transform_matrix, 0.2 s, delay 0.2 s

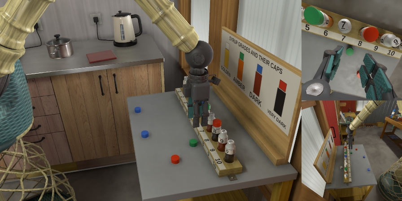R 654 -584 981, 0 0 -100, -39 -92 0, 50. Base. Camera 126 -1179 1497, 44 76 -49, 84 -53 -7
matrix: 0.919 -0.394 -0.002 0.654 -0.394 -0.919 0.001 -0.584 -0.003 0.000 -1.000 0.981; gripper: 0.050
base: 0.000 0.000 0.000

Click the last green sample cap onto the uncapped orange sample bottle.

matrix: 0.919 -0.393 -0.006 0.644 -0.393 -0.919 0.004 -0.576 -0.007 -0.001 -1.000 0.925
